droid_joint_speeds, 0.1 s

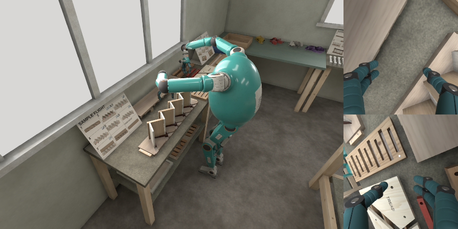R joints 92 61 -93 65 122 -83 39, 515 -300 121, -29 23 -93, 87 -34 -35, 54, tips 0 -36 145, 12 35 147, -12 35 146. L joints 87 53 -81 93 -88 71 -93, 490 141 86, -4 -12 -99, -86 -49 10, 95, tips 0 57 146, 12 -56 147, -12 -56 147. Torso joints 463. Base. Camera -262 1281 1064, 40 -65 -65, -86 -52 -1

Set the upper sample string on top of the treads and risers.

[-0.17, -0.09, 0.11, -0.31, 0.26, 0.09, 0.38, 0.57, 0.000, 0.000, 0.000, 0.000, 0.000, 0.000, 0.000, 0.000, 0.000, -0.09, 0.27, 0.08, -0.11, 0.12, -0.04, 0.03, 0.24, 0.000, 0.000, 0.000, 0.000, 0.000, 0.000, 0.000, 0.000, 0.000, 0.000, 0.000, 0.000, 0.00]
